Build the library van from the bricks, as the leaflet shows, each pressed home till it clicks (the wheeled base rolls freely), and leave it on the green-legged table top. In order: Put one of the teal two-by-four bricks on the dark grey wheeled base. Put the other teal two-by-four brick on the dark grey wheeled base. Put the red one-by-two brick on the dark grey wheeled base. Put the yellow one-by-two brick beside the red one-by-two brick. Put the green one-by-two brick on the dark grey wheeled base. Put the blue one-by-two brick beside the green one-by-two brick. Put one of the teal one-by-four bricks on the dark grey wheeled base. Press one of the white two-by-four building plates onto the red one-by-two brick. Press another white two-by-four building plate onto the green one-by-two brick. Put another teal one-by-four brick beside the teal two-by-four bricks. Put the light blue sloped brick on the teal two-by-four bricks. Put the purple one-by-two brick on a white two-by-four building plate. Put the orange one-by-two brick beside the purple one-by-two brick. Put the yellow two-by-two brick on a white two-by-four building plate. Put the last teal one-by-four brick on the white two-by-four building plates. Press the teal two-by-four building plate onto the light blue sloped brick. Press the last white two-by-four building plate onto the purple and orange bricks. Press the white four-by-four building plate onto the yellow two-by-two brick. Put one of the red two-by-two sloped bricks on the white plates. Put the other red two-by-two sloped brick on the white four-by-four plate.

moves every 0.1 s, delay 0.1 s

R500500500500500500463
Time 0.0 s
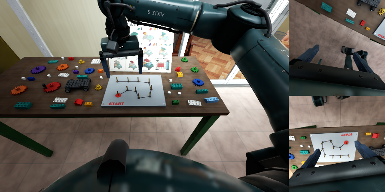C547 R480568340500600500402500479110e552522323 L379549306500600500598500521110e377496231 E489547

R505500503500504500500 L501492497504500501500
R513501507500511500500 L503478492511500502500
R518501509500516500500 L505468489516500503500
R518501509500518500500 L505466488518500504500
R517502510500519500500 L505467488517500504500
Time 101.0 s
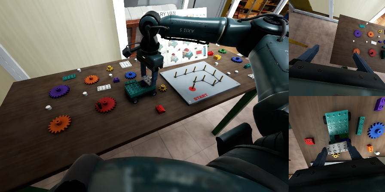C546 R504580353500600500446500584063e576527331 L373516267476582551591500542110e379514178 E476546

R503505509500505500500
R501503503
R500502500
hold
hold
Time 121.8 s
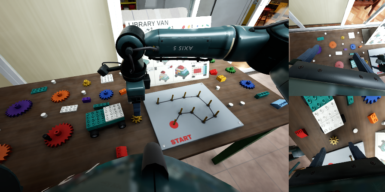C546 R497581317499600500490500599074e574524306 L404516322503582557600500495110e369514240 E504546

R553500511500514499500
R552500511500514500500
R552500511500515500500
R553500511500515500500
R553500511500514499500
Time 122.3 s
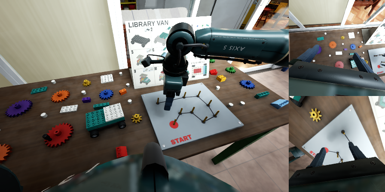C546 R526581324500600500518500598074e599526296 L404516322503582557600500495110e369514240 E504546

R552500511500514499500e533500475
R552500511500514500500
R552500511500515500500
R553500511499515499500
R553500511499514499500
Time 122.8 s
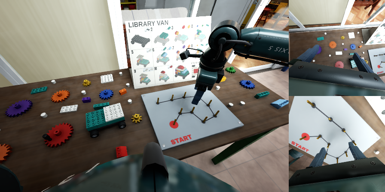C546 R554581330500600500544500590074e615527283 L404516322503582557600500495110e369514240 E504546

R552500511500514500500
R552500510500514500500
R552500511500515500500e513502481
R552500511500515500500e510500484
R552500511500514499500e508500486
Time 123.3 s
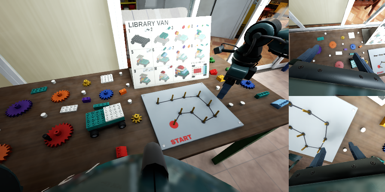C546 R583581336499600500567501575074e623529272 L404516322503582556600500495110e369514240 E504546

R553500511500514499500
R553500511501515500500
R552500510501515500500
R552500510500514499500
R552500511500514499500
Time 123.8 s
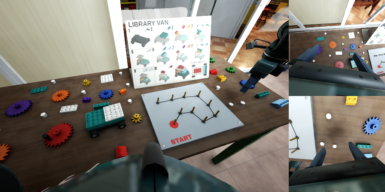C546 R611580342499600500584500554074e625530269 L404516322503582557600500495110e369514240 E504546

R549503511500514500500
R544507510500513500500
R534512508500510499500
R522515505500506499500
R511514503500503499500
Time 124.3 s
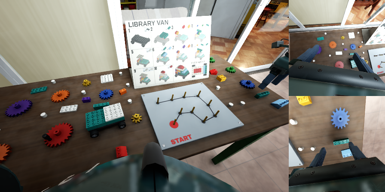C546 R635584347500600500594500533074e622532274 L404516322503582556600500495110e369514239 E504546

R503509501
R500504501501501500500
hold
R500500500500500500500
hold
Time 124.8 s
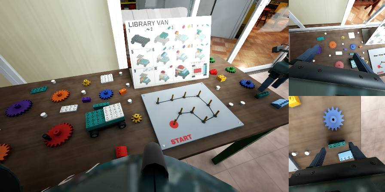C546 R636587348500600500595500531074e622533274 L404516322503582556600500495110e369514239 E504546

hold
hold
R499511500500499500500
R499522499
R500523498
R500517499
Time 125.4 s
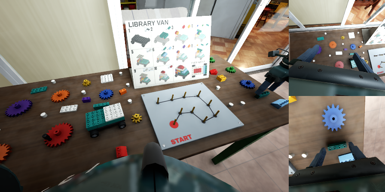C546 R636594348500600500595500532074e623535274 L404516322503582556600500495110e369514239 E504546

R500511500
R500507500
R500503500
hold
R500500500500500500478
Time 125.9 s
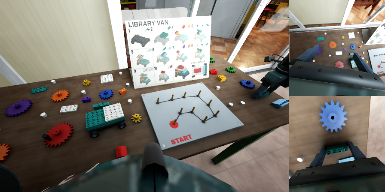C546 R636598347500600500595500532074e623537274 L404516322503582556600500495110e369514239 E504546

hold
hold
hold
hold
hold
R500490500
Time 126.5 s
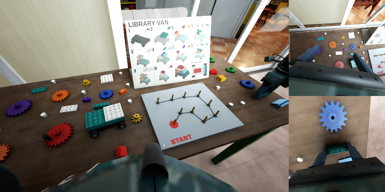C546 R636598347500600500595500532063e623537274 L404516322503582556600500495110e369514239 E504546

R499479500500499500500e500489500
R492469498500496500500
R484464497500492500500
R472465494499489500500
R461471492499487500500
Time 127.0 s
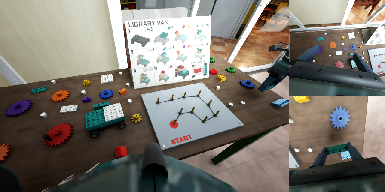C546 R629582346500600500591500542063e624530271 L404516322503582556600500495110e369514239 E504546

R454483490500486500500
R450494489500486500500
R448499489500486500500
R447500489500487501500
R447500489499487501500e497497505
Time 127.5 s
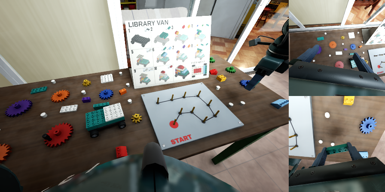C546 R602577340501600500577499564063e625529268 L404516322503582556600500495110e369514239 E504546

R447501489499486501500e494495510
R446500489500486501500e493495511
R447500489500487500500e491496514
R447500490500487500500e488496518
R447501489500486501500e486495519
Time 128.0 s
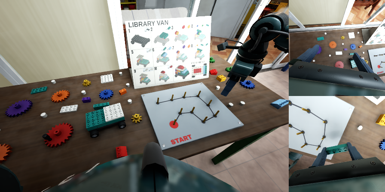C546 R573578334501600500558499581063e621527275 L404516322503582556600500495110e369514240 E504546

R448501489500486501500e484497521
R448500489500487500500e480497524
R447500489500487500500e477495525
R447500489500486501500
R447499489500486501500
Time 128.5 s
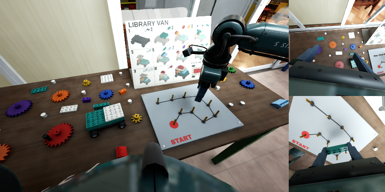C546 R545578327500600500535500594063e609524288 L404516322503582556600500495110e369514240 E504546

R448500489499487500500
R448500489500487500500
R447500489500487501500
R447500489500486501500
R448500489500486500500e458494518
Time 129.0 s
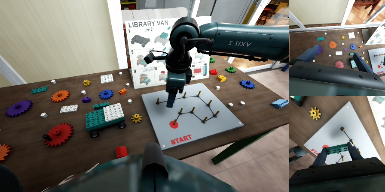C546 R516578321500600500510500599063e589523301 L404516322503582556600500495110e369514240 E504546

R448500489500487500500
R448500489500487500500
R447500489500487501500
R447500489500486501500
R448500489500486501500
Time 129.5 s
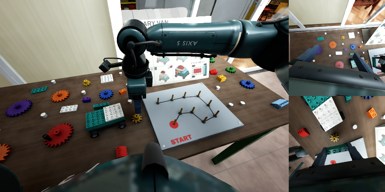C546 R488578314500600500485501599063e562522308 L404516322503583556600500495110e369514239 E504546

R449500489500487500500
R452501490500488500500
R457501491501489501500
R467503493501492501500
R478505495500495501500
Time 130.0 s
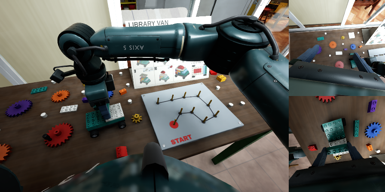C546 R463578309500600500464500593063e539523306 L404516322503582556600500495110e369514240 E504546

R489505497
R496504499
hold
hold
R501500501
hold
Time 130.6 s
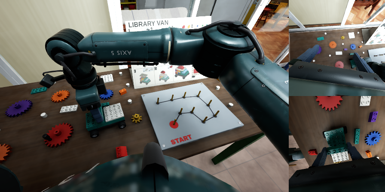C546 R460580308500600500463500593063e536524305 L404516322503582556600500495110e369514240 E504546

hold
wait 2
R500502501
R501505501
R501507501
R500507501
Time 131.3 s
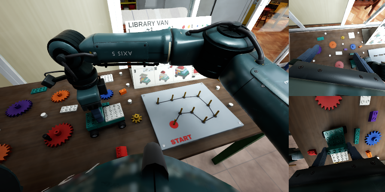C546 R461582308500600500463500593063e536525306 L404516322503582556600500495110e369514240 E504546

R500506500
R500504500
R500502500
R500501500
R500502500
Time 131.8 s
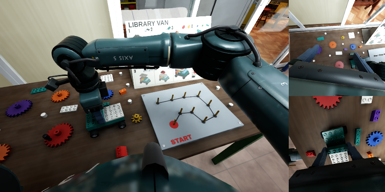C546 R461584309500600500463500593063e536526306 L404516322503582556600500495110e369514239 E504546

hold
R501501499
R501501498
R501502499
R500503500
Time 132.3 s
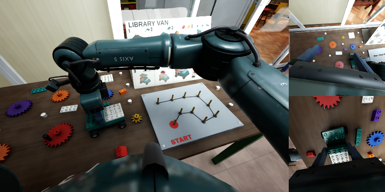C546 R461584308500600500463500593063e537526306 L404516322503582556600500495110e369514240 E504546

R500508500
R499512500
R500511501
R500510501
R501506501
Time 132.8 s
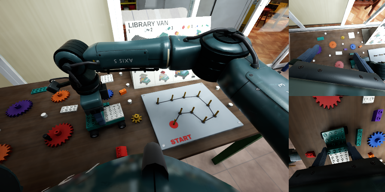C546 R461585308500600500463500593063e536527306 L404516322503582557600500495110e369514240 E504546

R501502501
R500501501
hold
hold
hold
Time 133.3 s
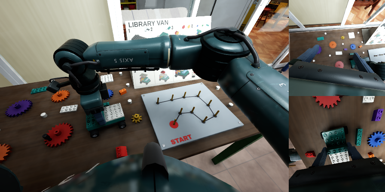C546 R461585308500600500463500593063e536527306 L404516322503582557600500495110e369514240 E504546

hold
R500500501500500500510
hold
hold
hold
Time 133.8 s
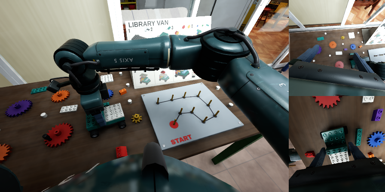C546 R461585308500600500463500593073e536527306 L404516322503582556600500495110e369514239 E504546

R500493500
R500481500
R510477501500502500500
R528485503500506500500
R544494506500509500500
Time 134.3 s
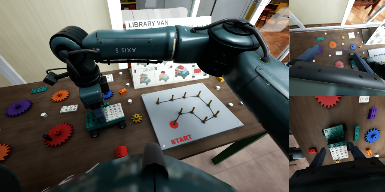C546 R467578309500600500466500594073e542523307 L404516322503582556600500495110e369514240 E504546

R552499507500511500500
R555500506500513500500
R555500506500513500500
R555500507499513500500
R555501507499513499500
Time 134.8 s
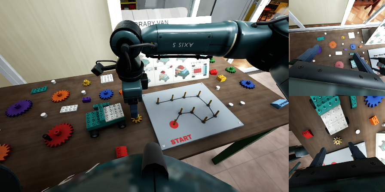C546 R496577313499600500489500599073e571522307 L404516322503582557600500495110e369514240 E504546

R556501507500513499500
R556500507500513499500e551499481
R555500507500513500500e547500478
R554500507500512500500e545502475
R555500507499512499500e542503473
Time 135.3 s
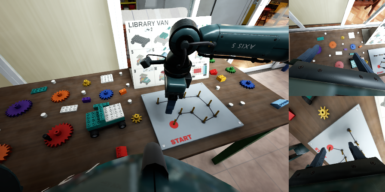C546 R525578317499600500513500599073e598523296 L404516322503582557600500495110e369514240 E504546

R556500507499513499500
R555500507500513499500
R555500506500513500500
R555500506500512500500
R555500507500512499500
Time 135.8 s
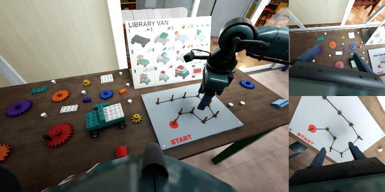C546 R556578321499600500536500593073e618527279 L404516322503582557600500495110e369514240 E504546

R555500507500513499500
R555500507500513499500e519503469
R555500507500513500500e515502472
R555500507500513500500
R555500507500513499500
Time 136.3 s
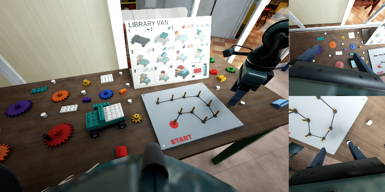C546 R586577325499600500558500582073e628529263 L404516322503582557600500495110e369514239 E504546

R554500506500512499500
R554500506500512500500
R555500507500513500500
R555500507500513499500
R555500506500513499500
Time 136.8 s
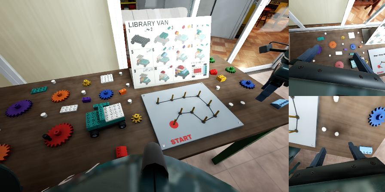C546 R616577329500600500576500565073e631532256 L404516322503582556600500495110e369514239 E504546

R554500506500513500500
R554501507500512500500e498497505
R550506507500512499500e497497509
R544513506500511499500e496500511
R532519505500509499500
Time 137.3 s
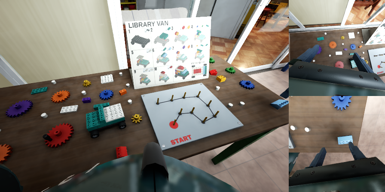C546 R643581333499600499589501546073e630532259 L404517322503582557600500495110e369514240 E504546

R517521503501506499500
R506518502501503499500
R501511501
R499504501
hold
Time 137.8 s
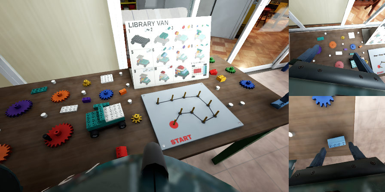C546 R648588334500600500591500541073e629534261 L404516322503582556600500495110e369514240 E504546

hold
hold
R500500500
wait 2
R500511500
R500521501499500500500
R500522500
R499517501
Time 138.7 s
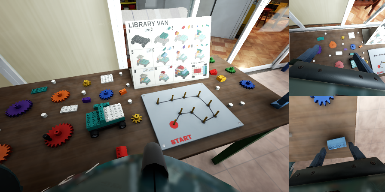C546 R648594334500600499591500541073e629535261 L404516322503582556600500495110e369514240 E504546

R500511500
R500507500
hold
hold
R500500500500500500479
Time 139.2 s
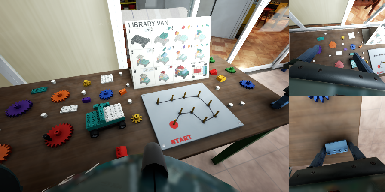C546 R648598334500600499591500541073e629537261 L404516322503582556600500495110e369514240 E504546

hold
hold
hold
hold
hold
R500490500
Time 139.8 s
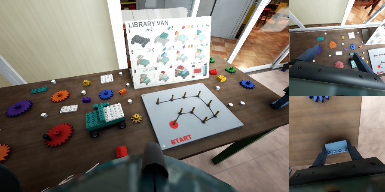C546 R648598334500600499591500541063e629537261 L404516322503582556600500495110e369514240 E504546

R499479500500499500500
R492469499500496500500
R484464498500493500500
R476461498500490500500
R469462497500489500500
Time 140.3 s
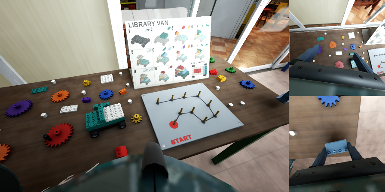C546 R643584333500600500588500548063e630532259 L404516322503582556600500495110e369514240 E504546

R461470497500488500500
R454480496500488501500
R450490495499488501500e500495498
R449497495499488500500e499495501
R448500496500488500500
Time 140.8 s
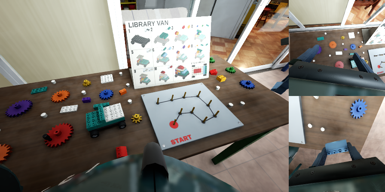C546 R620572331501600500575500566063e630529258 L404516322503582556600500495110e369514240 E504546

R447501496500488501500
R447500496500488501500
R448500496500488501500
R448500496500488500500
R448500496500488500500e490494520
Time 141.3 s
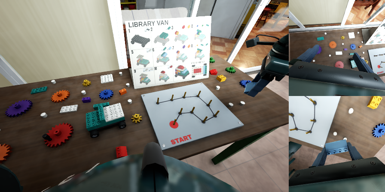C546 R591572328500600500558500582063e627528264 L404516322503582556600500495110e369514240 E504546

R448500496500488501500e488491521
R448500495500487501500
R447500495500487500500
R447500496500488500500
R448500496500488501500
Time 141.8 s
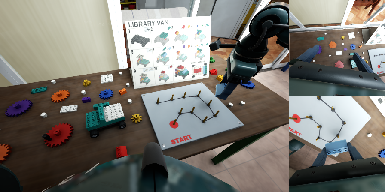C546 R563572325501600500537500593063e618524278 L404516322503582556600500495110e369514239 E504546

R448500495500488501500
R448500495500488500500e470492529
R447500496500488500500e466491529
R447500496500488501500e464492527
R449500496500488501500e463496525
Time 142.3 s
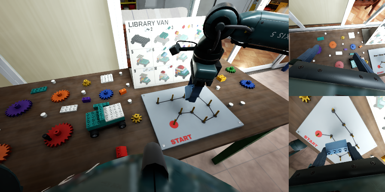C546 R534572322500600500515500599063e601520294 L404516322503582556600500495110e369514239 E504546

R452500496500489500500e463497522
R457500496500490500500
R467500497500493500500
R477500498500495501500
R488500499
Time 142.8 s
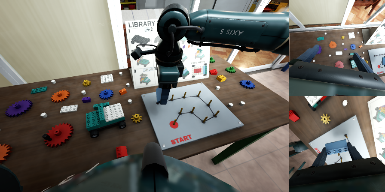C546 R512572320501600500497500600063e584519303 L404516322503582556600500495110e369514239 E504546

hold
hold
hold
B499502504
B497507517
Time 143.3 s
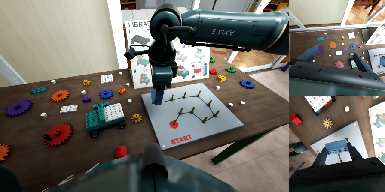C546 R510572320500600500496500600063e583520303 L404516322503583556600500495110e369514239 E503546

B493515534
B490521549
B488526560
B487528565
B486527565
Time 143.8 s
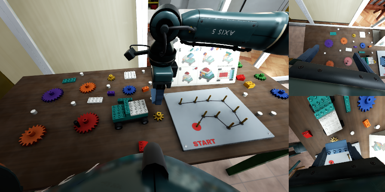C546 R510572320500600500496500600063e583520303 L404516322503582556600500495110e369514239 E503546

B488524558
B490519547
B494513531
B497506514
hold
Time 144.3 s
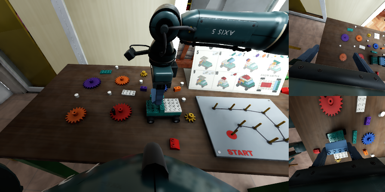C546 R510572320500600500496500600063e583520303 L405516322503582557600500495110e369514240 E504546

hold
hold
hold
E499500
E484500
E455500
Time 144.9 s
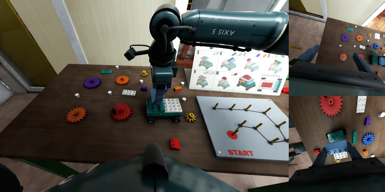C546 R509572320500600500496500600063e583520303 L404516321503582556600500495110e369514239 E503546

E424500
E404500
E405500
E428500
hold
